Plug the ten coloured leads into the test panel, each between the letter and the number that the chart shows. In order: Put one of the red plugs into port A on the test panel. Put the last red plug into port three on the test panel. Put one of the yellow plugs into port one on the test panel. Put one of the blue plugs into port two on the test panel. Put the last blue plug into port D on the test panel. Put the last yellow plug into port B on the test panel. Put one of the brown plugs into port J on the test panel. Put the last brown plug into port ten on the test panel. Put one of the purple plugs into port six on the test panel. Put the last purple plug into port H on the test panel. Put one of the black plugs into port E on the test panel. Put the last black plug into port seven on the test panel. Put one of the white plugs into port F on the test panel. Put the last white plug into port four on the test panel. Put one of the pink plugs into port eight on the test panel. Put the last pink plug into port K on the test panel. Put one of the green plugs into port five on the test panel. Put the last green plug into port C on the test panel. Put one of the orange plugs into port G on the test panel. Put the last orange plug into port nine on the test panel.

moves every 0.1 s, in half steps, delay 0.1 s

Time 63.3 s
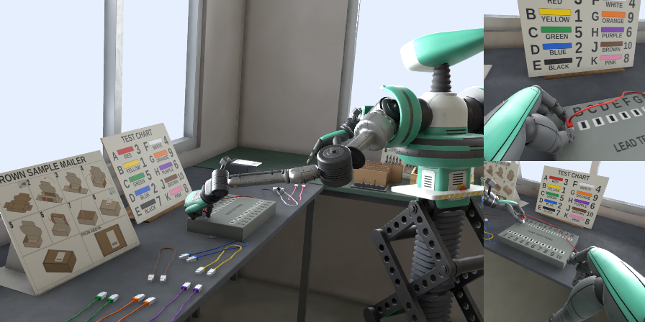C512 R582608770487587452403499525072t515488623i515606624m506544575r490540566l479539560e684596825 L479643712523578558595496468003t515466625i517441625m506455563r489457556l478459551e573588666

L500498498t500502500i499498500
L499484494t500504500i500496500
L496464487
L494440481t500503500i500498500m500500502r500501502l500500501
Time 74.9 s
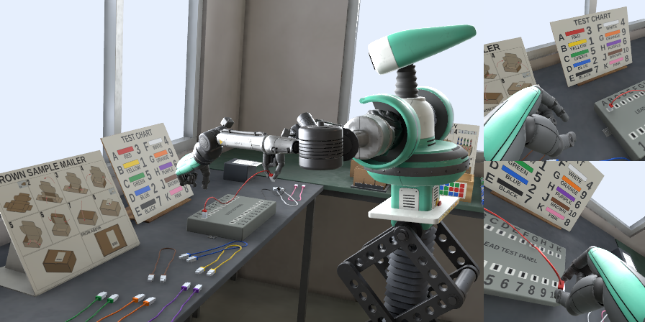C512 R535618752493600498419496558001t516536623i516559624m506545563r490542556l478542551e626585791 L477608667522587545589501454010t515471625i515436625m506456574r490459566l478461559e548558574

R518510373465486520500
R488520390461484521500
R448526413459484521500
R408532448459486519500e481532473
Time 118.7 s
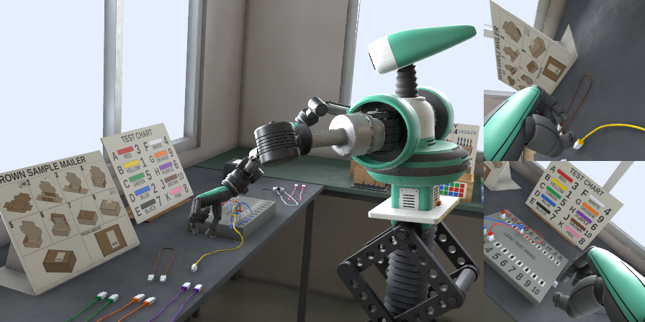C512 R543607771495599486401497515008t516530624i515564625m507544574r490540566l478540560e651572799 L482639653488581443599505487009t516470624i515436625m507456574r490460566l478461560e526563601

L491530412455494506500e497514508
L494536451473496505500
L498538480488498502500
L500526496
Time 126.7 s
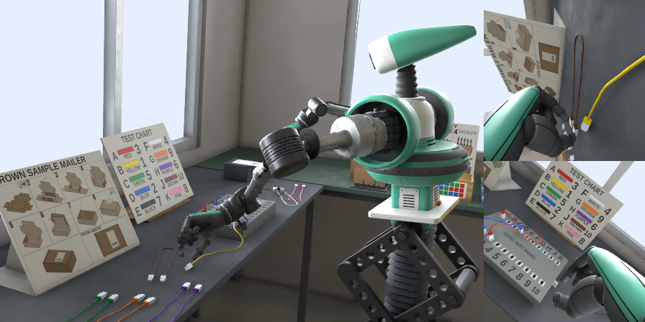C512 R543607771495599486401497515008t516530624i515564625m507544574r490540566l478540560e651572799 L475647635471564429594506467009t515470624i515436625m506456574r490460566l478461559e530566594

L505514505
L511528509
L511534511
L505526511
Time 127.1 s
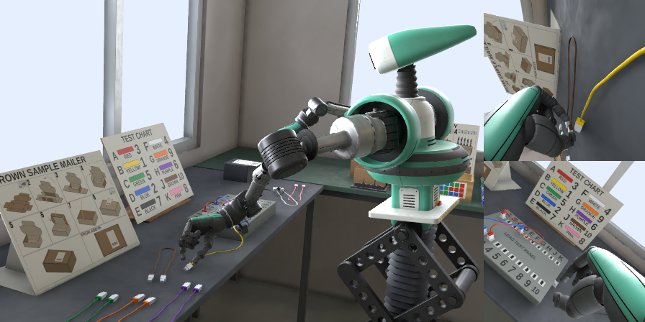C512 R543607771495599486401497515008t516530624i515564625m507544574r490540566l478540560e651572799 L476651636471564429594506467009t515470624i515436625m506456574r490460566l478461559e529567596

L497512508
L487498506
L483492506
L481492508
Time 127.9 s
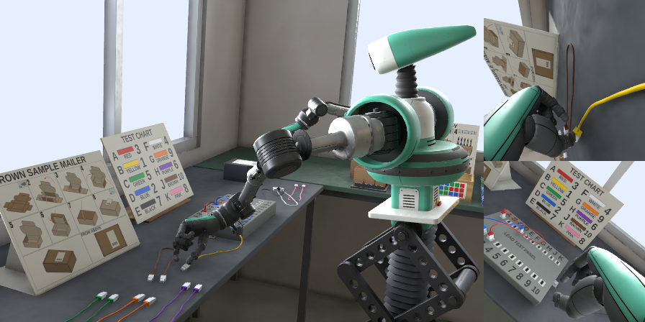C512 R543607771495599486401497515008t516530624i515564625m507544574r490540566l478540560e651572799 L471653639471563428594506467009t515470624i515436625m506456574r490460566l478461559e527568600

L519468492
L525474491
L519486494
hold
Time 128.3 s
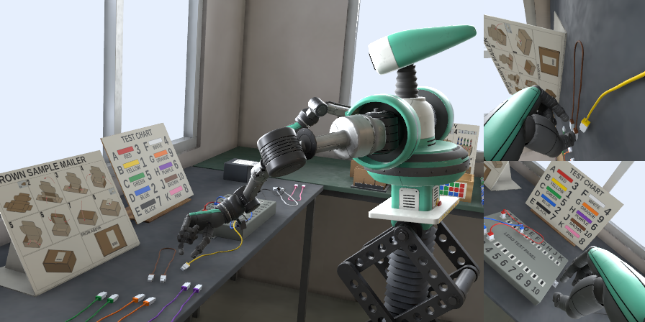C512 R543607771495599486401497515008t516530624i515564625m507544574r490540566l478540560e651572799 L475647638471564429594506467009t515470624i515436625m506456574r490460566l478461559e529567597

hold
hold
L498512500
L494526499
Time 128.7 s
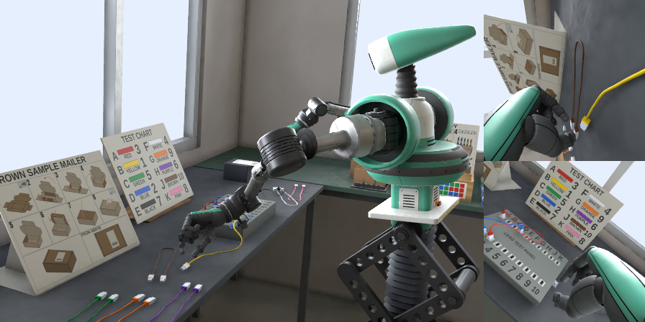C512 R543607771495599486401497515008t516530624i515564625m507544574r490540566l478540560e651572799 L475647638471564428594506467009t515470624i515436625m506456574r490460566l478461559e529566596

L494532499
L496530500
L498526500
L500524500
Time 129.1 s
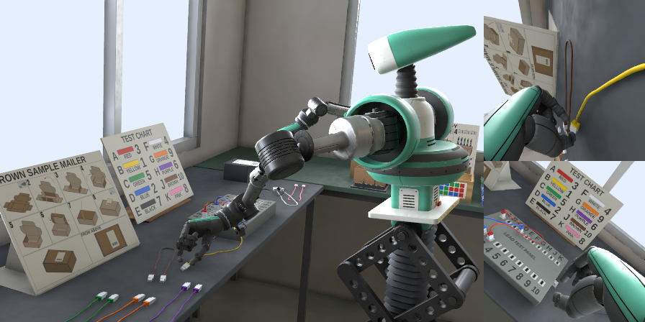C512 R543607771495599486401497515008t516530624i515564625m507544574r490540566l478540560e651572799 L474653638471564428594506468009t515470624i515436625m506456574r490460566l478461559e528569598

L500514500
hold
Lt502500500
hold
Lt502497500i500502500
Lt502495500i500504500
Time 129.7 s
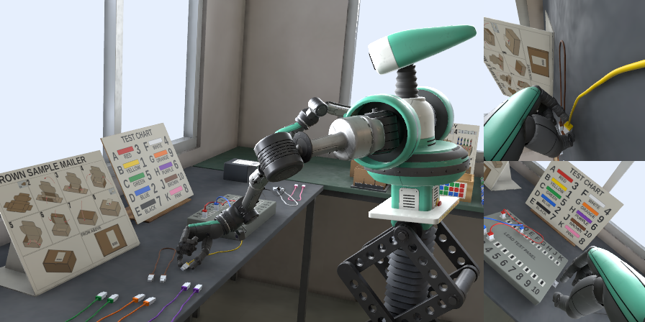C512 R543607771495599486401497515008t516530624i515564625m507544574r490540566l478540560e651572799 L474656638471564428594506467009t513470624i515436625m506456574r490460566l478461559e527570600

hold
Lt502495500i500504500
Lt502498499i500502499
Lt502493498i501507498m500500498r500500499l501500499
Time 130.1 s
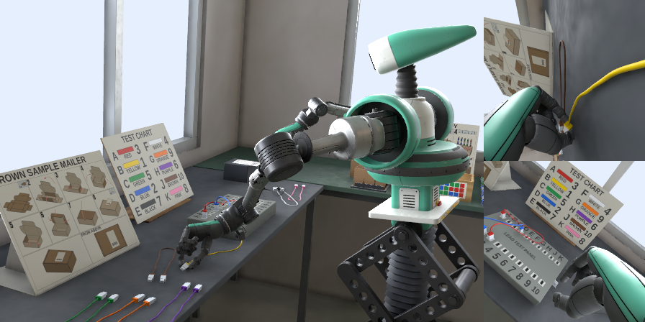C512 R543607771495599486401497515008t516530624i515564625m507544574r490540566l478540560e651572799 L474656638471564428594506467005t513467625i515439626m506457574r490460566l478461559e527570600

Lt503487496i502512496m500500497r500500497l501500497
Lt503490497i502509497m500500497
Lt503494499i501504499m500500497r500500497
Lt502495499m500500497r500500497l500500498
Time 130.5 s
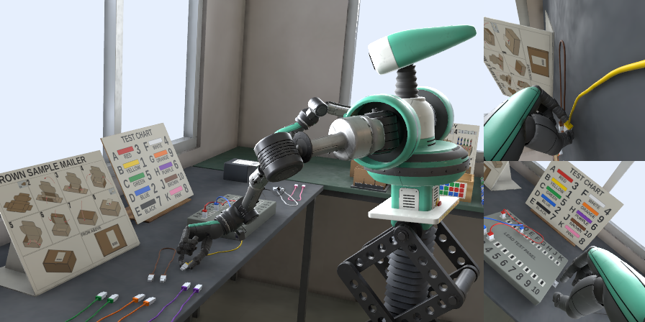C512 R543607771495599486401497515008t516530624i515564625m507544574r490540566l478540560e651572799 L474656638471564428594506467003t513466624i516441625m506456572r490460563l479461557e527570600

Lt502494498i500505498m500500497l500499498
Lt502495498m500500497r500500497l501499498
Lt502495499m500500497r500499498l500499498
Li501505499m500500497r500499498
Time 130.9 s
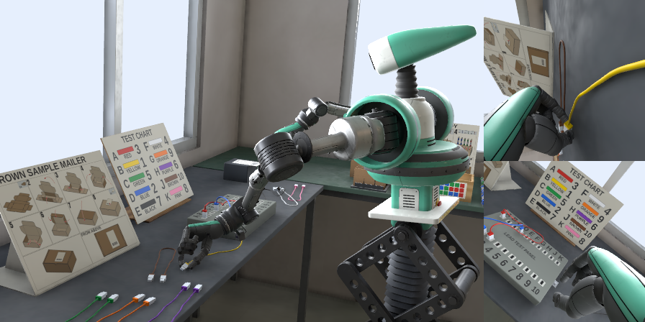C512 R543607771495599486401497515008t516530624i515564625m507544574r490540566l478540560e651572799 L474656638471564428594506467003t513466624i516440625m506456568r490460560l479460554e527570600

L500498498
L500490498
L500480500
L500474500e501484494
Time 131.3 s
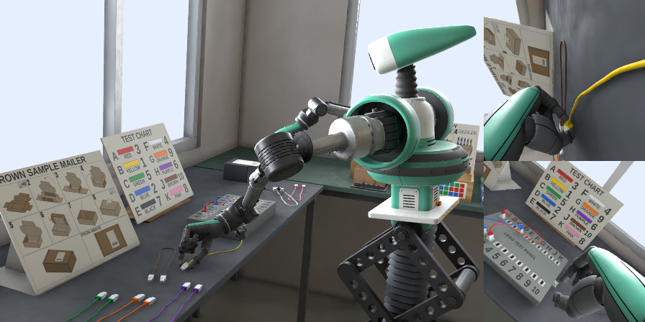C512 R543607771495599486401497515008t516530624i515564625m507544574r490540566l478540560e651572799 L474655638471564428594506467004t514467624i516440625m506456566r490459559l478459553e528570599

L500478500
L500486500t501494498i501506498r500499499
hold
L500498500
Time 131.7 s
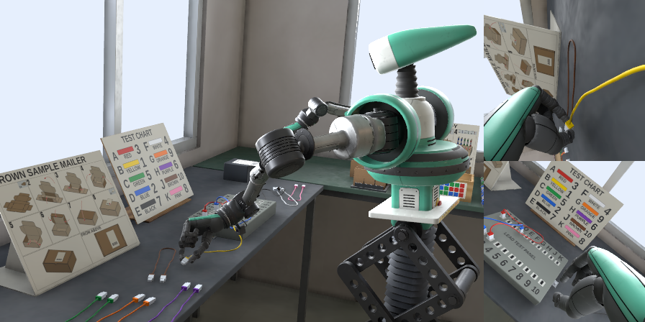C512 R543607771495599486401497515008t516530624i515564625m507544574r490540566l478540560e651572799 L474651638471564428594506467003t514466624i516441625m506456566r490459558l478459553e528567598

hold
hold
hold
L502478502
L503458510504502499500
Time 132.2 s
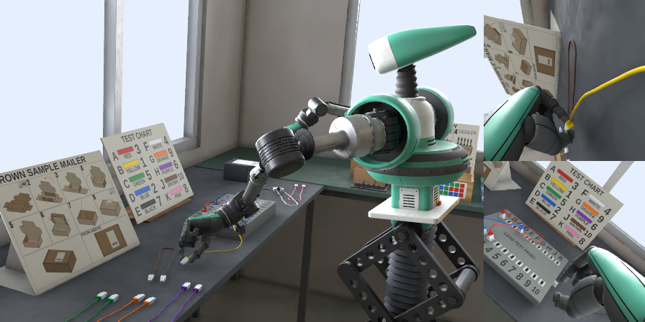C512 R543607771495599486401497515008t516530624i515564625m507544574r490540566l478540560e651572799 L474651638471564428594506467003t514466624i516441625m506456566r490458558l478459553e528567598

L505452541523502493500
L509460576542500485500
L511466602555500479500
L514468615561502477500
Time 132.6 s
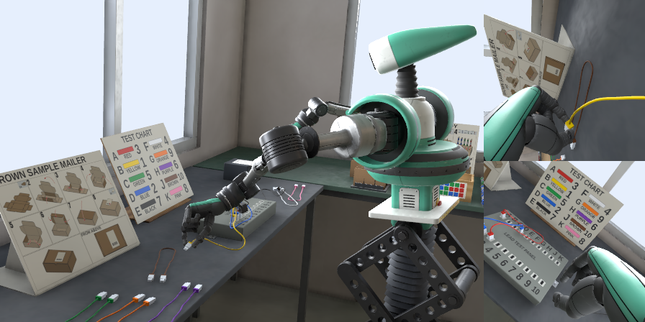C512 R543607771495599486401497515008t516530624i515564625m507544574r490540566l478540560e651572799 L475643646474575439594506468003t514466624i516441625m506456566r490458558l478459553e529564595

L513470619565502476500t500493498i500507498m500499499l500499499e498488500
L515468619567502476500t500491498i501508498m500499498r500499499e495484505
L513462619567502476500t500490497i501510497l500499499
L513458619567502476500t501489497i502511496r500499498l500500499
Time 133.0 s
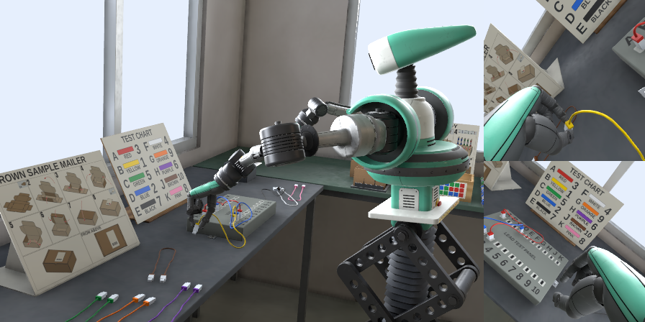C512 R543607771495599486401497515008t516530624i515564625m507544574r490540566l478540560e651572799 L479637674490598483595505469003t514465624i516441625m506455564r490458557l478459552e529562596

L514456617565502476500t502488496i502513495m500500499
L514458617565502476500t503487496
L514470617566500474500
L512488614565500476500
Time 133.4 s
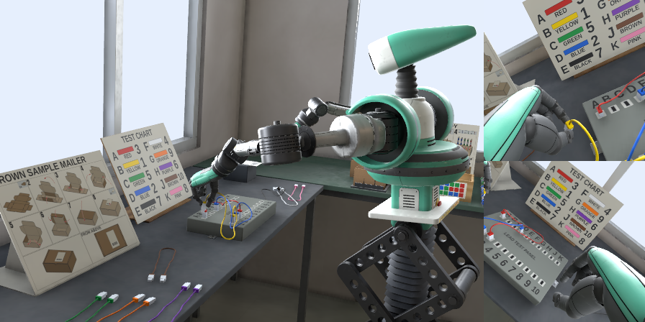C512 R543607771495599486401497515008t516530624i515564625m507544574r490540566l478540560e651572799 L482628700506596528595503470002t513465624i516442625m506455563r490457556l478459551e527562598

L510512596557500479500
L507530573544500483500e492536531
L503540543525500491500e495530526
L502542516
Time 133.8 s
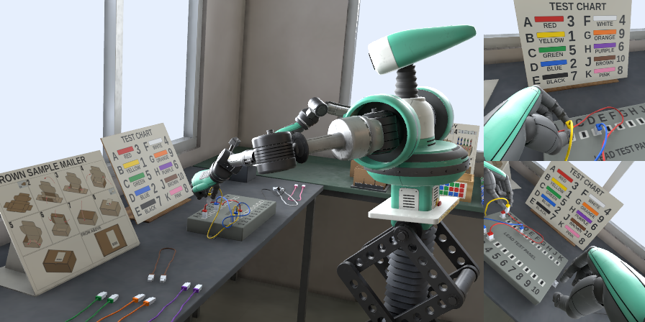C512 R543607771495599486401497515008t516530624i515564625m507544574r490540566l478540560e651572799 L484630720519578560595500470002t513465624i516442625m506455563r490457556l478459551e525569604

L502530500
L500512498t502491497i501508497
Lt502495499i501504499
Lm500500501r500500501
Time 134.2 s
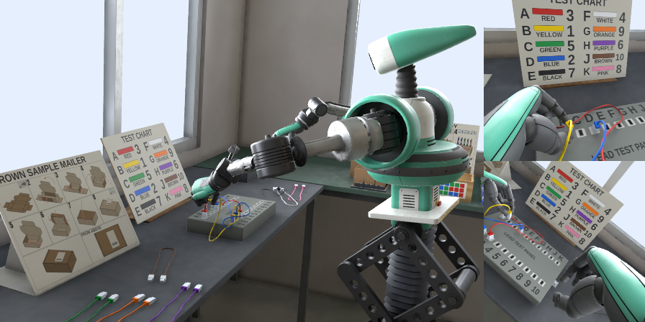C512 R543607771495599486401497515008t516530624i515564625m507544574r490540566l478540560e651572799 L484635721519577561595500470002t513465624i516441625m506455563r490457556l478459551e525572606

L500502500500502500500t502494499l501500501
L500504500500510498500m500500502
L498506502499520496500
L498504502499524496500e485454522
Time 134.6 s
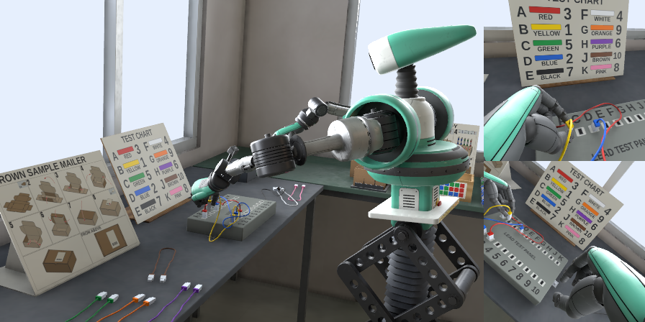C512 R543607771495599486401497515008t516530624i515564625m507544574r490540566l478540560e651572799 L484636721522577560594499466003t514465624i516440625m506455564r490457557l478459552e525571607

L498504502498524498500t502493498i501507498r500501501
L494504499498522498500t502492497i501509497m500500499r499500500
L494504501498520498500t502494498i501506498l500500499
L496504503498520498500
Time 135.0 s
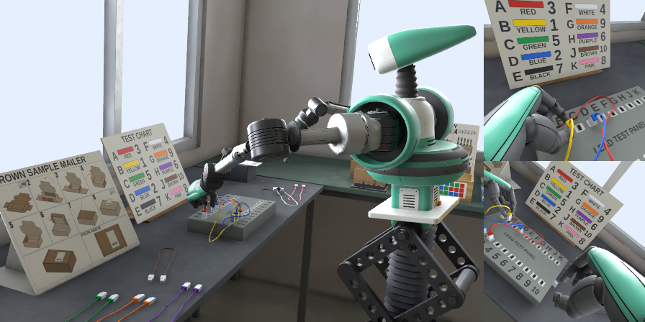C512 R543607771495599486401497515008t516530624i515564625m507544574r490540566l478540560e651572799 L484637721533577555587497452002t514465624i516441625m506455565r490458557l479459552e522563612

L500510502498518498500l501500500
L500508500500512498500i500506498m500500501l500500501
hold
L502498500500502500500
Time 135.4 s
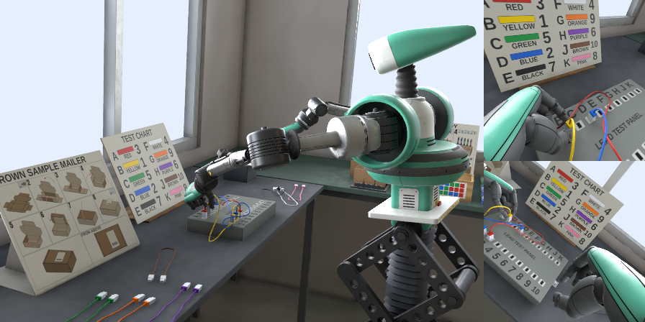C512 R543607771495599486401497515008t516530624i515564625m507544574r490540566l478540560e651572799 L483638721539577551582496443003t514465624i516441625m506455564r489457557l478459552e522568613

hold
hold
L500498498502504502500
L498498498505508507500
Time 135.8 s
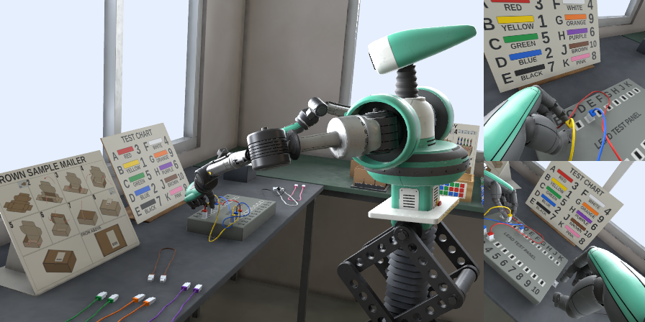C512 R543607771495599486401497515008t516530624i515564625m507544574r490540566l478540560e651572799 L484638721539577550582496443003t514465624i516441625m507455565r489457557l478459552e522569613

L498500498507508507500
L498502498505506507500
L500500498504504502500t500494498r500501501l501500500
hold
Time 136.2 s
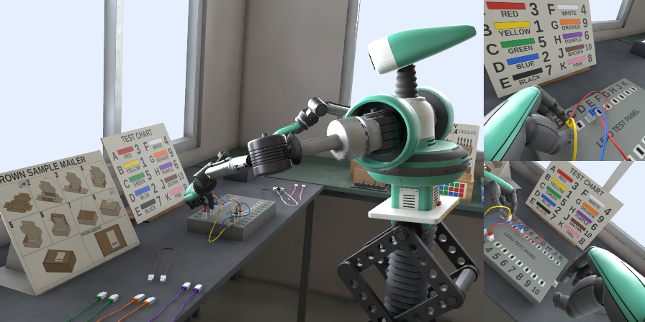C512 R543607771495599486401497515008t516530624i515564625m507544574r490540566l478540560e651572799 L483638720538577551579501438003t515465624i516441625m507455565r489457557l478459552e523572612

hold
L500500500
hold
hold
L500502502498496500500
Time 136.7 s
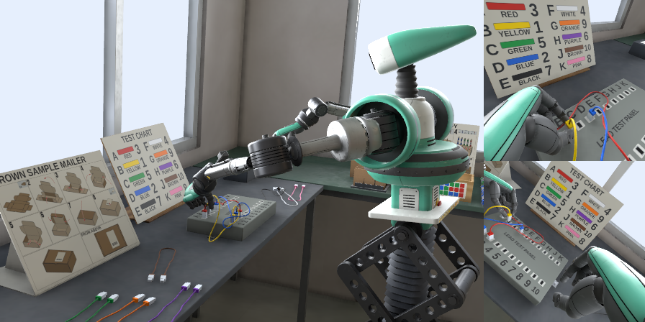C512 R543607771495599486401497515008t516530624i515564625m507544574r490540566l478540560e651572799 L483638720539576551579502438003t514465624i516441625m507455565r490458558l478459553e523573611

L500506502498492498500
L502508502498494498500
L502510500
L500512500
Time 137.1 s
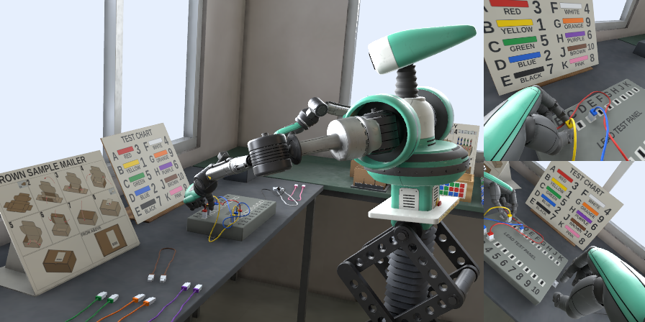C512 R543607771495599486401497515008t516530624i515564625m507544574r490540566l478540560e651572799 L483639721538576552581500441003t514465624i516441625m507455565r490458558l478459553e523572612

L500514498t502493498i501507498
L500512498t501492498i501508498m500500499r500499499
Lt501491497i502509497r500499498l500500499
Lt501489497i502510497
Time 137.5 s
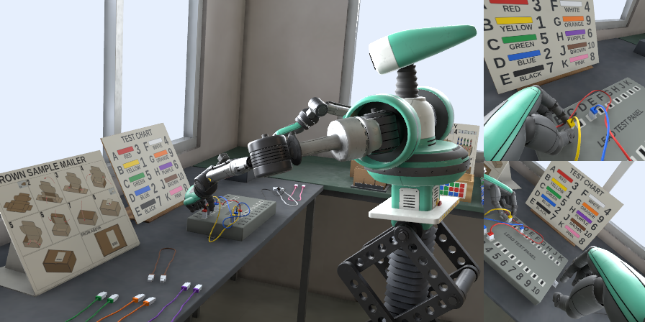C512 R543607771495599486401497515008t516530624i515564625m507544574r490540566l478540560e651572799 L483641721538577552581500441002t516465624i516441625m507455565r490458558l478459553e523573612

Lt501488496i502512496m500500499
Lt501486496i502513496
Lt501479492i503520491
Lt503469485i505530484
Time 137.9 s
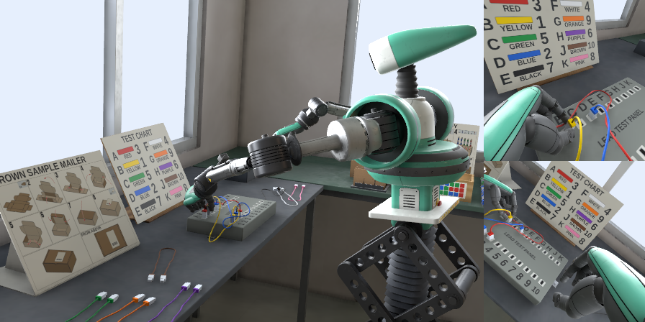C512 R543607771495599486401497515008t516530624i515564625m507544574r490540566l478540560e651572799 L483641721538576552581500441001t516465624i517442625m507455563r490457557l478459552e523573612

Lt503468484i505531483
Lt504475487i505523487
L498502498
L497504496t500504503i498496503m500501511r500502510l501502508
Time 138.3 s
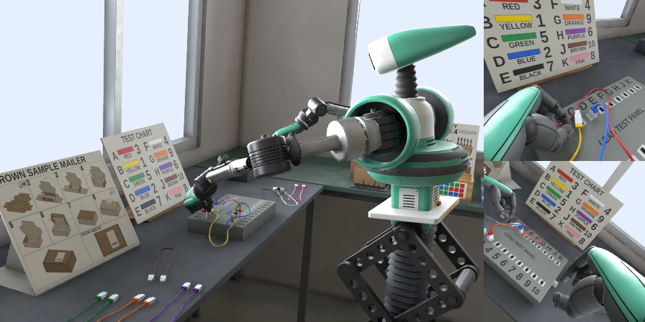C512 R543607771495599486401497515008t516530624i515564625m507544574r490540566l478540560e651572799 L483642721538577552581500441000t515457621i518449623m507455563r490457557l478459552e523573613

L497508496t500502503
L498510498t500500502i499499502
L500512500t500497501i500503500
L500510500t500496500i501505499
